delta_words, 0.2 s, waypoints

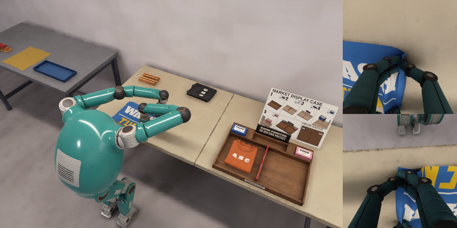R -191 1358 1175, 0 100 0, -87 0 48, 0, tips 0 -2 145, 12 1 146, -12 1 146. L -103 1359 1330, -16 98 10, 85 19 -48, 0, tips 0 7 143, 12 -7 145, -12 -8 146. Base. Camera 2176, -1 71 71, 100 1 0

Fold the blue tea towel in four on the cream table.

R right 9 down 2 near 5 tipaway 0t500509495i500493497m500492497 L down 1t500495498i500504498m500505498 B500500500
